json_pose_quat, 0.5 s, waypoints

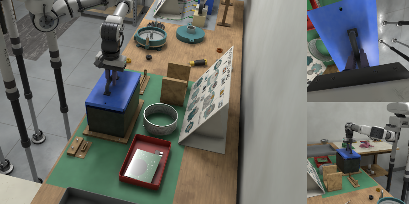R 625 -80 193, 0 0 -100, -97 -22 0, 14. Base. Camera 1191 -964 967, -30 71 -64, 90 44 7
{"arm": {"position": [0.625, -0.080, 0.193], "rotation": [0.001, 0.782, -0.623, -0.001], "gripper": 0.014}, "base": [0.000, 0.000, 0.000]}

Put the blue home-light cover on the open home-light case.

{"arm": {"position": [0.627, -0.079, 0.185], "rotation": [0.012, 0.782, -0.624, -0.007], "gripper": 0.000}}
